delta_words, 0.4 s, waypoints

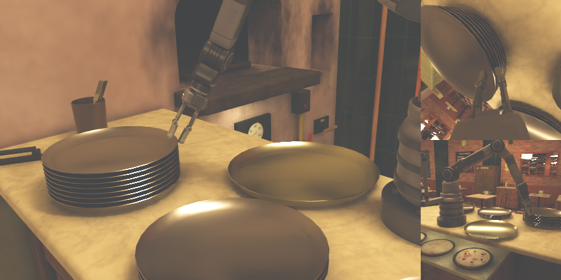R -91 312 932, -49 86 -10, 85 50 16, 16. Camera 420, -2 33 94, 100 5 0

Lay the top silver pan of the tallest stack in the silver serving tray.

R left 2 down 2 tipaway 0 close 16
